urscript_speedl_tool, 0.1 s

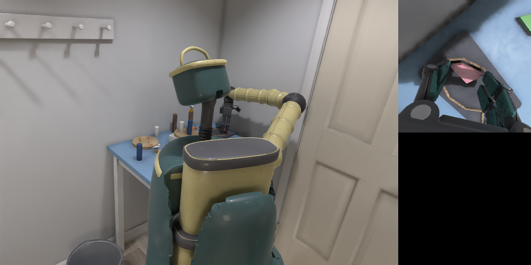R 237 687 1735, 0 100 0, -15 0 -99, 65. Base. Camera 736, 4 39 92, 100 -9 0

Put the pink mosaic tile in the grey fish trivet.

speedl(in_tool([0.001, -0.004, 0.038, 0.00, 0.00, 0.00]), a=5)
rq_move(131)
set_base([0.000, 0.000, 0.00])
